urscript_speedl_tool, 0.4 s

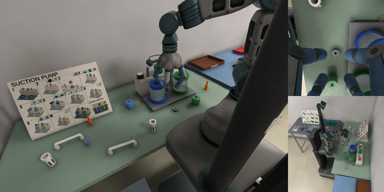R 89 344 550, 1 100 1, 31 -1 95, 52, tips 0 -35 157, 35 0 157, 0 35 157, -35 0 158. Base. Camera 534, -5 59 81, 100 9 0

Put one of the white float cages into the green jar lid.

speedl(in_tool([0.082, -0.215, 0.115, 0.00, 0.00, 0.00]), a=5)
rq_move(172)
set_thumb([0.000, 0.000, 0.000])
set_index([0.000, 0.000, 0.000])
set_middle([0.000, 0.000, 0.000])
set_ring([0.000, 0.000, 0.000])
set_base([0.000, 0.000, 0.000])
